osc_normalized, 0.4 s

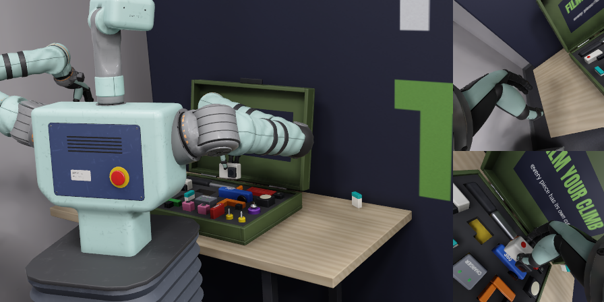R 488 -105 140, -18 -3 -98, 96 -21 -17, 20, tips 13 23 104, 18 56 105, 3 57 105. L 415 313 311, 0 0 -100, -100 0 0, 44, tips 13 -11 105, 18 -68 106, 3 -68 106. Base. Camera -1389 -787 780, 90 33 -29, 32 -94 -6

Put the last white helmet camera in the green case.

[0.123, 0.439, -0.095, -0.008, 0.041, -0.067, 0.86, 0.000, 0.000, 0.000, 0.000, 0.000, 0.000, 0.000, 0.000, 0.000, 0.000, 0.005, -0.001, 0.000, 0.000, 0.000, -0.10, 0.000, 0.000, 0.000, 0.000, 0.000, 0.000, 0.000, 0.000, 0.000, 0.000, 0.000, 0.000]
